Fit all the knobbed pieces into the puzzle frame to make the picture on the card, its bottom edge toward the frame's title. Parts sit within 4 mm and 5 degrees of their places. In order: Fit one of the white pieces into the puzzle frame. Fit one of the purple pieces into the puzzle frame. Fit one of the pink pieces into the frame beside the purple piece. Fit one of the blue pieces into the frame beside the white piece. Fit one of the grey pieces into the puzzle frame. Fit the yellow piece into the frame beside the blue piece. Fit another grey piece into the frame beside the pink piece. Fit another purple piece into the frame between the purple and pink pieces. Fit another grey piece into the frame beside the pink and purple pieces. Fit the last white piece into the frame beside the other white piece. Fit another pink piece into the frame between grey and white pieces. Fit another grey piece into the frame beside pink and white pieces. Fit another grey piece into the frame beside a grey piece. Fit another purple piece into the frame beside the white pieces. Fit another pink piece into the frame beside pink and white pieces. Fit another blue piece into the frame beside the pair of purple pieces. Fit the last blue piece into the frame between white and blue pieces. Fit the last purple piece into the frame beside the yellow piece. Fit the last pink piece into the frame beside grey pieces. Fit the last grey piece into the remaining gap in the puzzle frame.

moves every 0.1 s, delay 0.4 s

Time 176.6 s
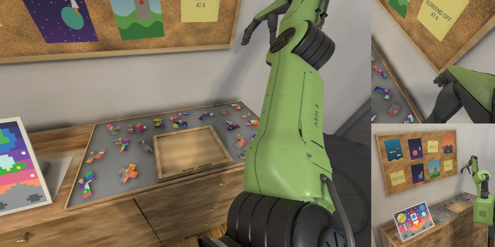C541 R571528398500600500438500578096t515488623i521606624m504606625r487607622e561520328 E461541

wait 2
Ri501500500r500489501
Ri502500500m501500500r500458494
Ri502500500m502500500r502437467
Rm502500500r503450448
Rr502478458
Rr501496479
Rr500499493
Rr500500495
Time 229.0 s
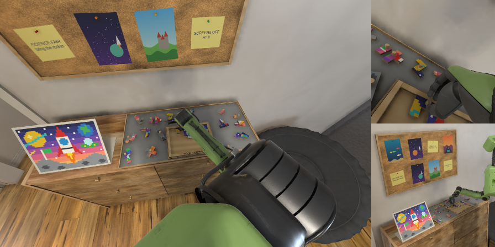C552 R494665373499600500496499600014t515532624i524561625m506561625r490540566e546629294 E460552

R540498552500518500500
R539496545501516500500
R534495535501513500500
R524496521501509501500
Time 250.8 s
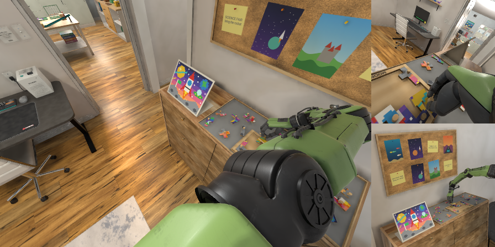C552 R611658350487599492415493553005t515537624i523559625m507555625r490540563e602571302 E460552

R500500500
hold
hold
hold
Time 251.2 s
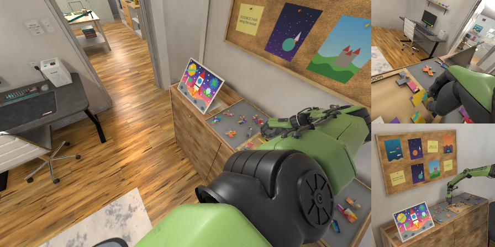C552 R612659350487599492415493553005t515537624i523559625m507555625r490540563e602571301 E460552

B500500500
R500498500
R500496500e500496500
R499495500e500495500
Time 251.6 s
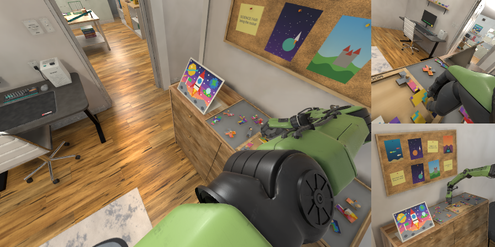C552 R612659349487599491415493553005t515537624i523559625m507555625r490540563e603571300 E460552

hold
hold
hold
hold
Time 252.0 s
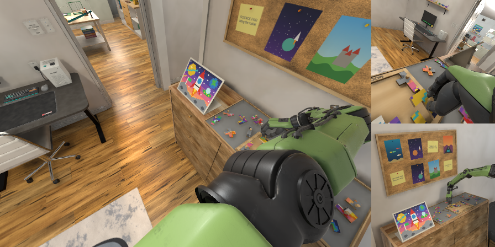C552 R612658350487599491415493553005t515537624i523559625m507555625r490540563e603571301 E460552

R500508500503499497500
R500515500505498495500
R500516499505498495500
R500514499504499495500
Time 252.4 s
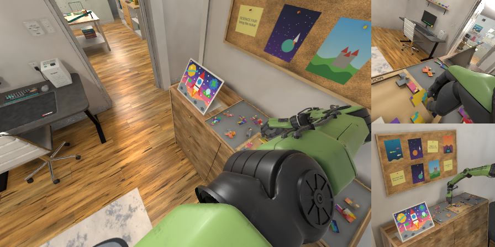C552 R612659350487599491415493553005t515537624i523559625m507555625r490540563e603571301 E460552

R499511499503500496500
R499508499
R499504499501500499500
hold
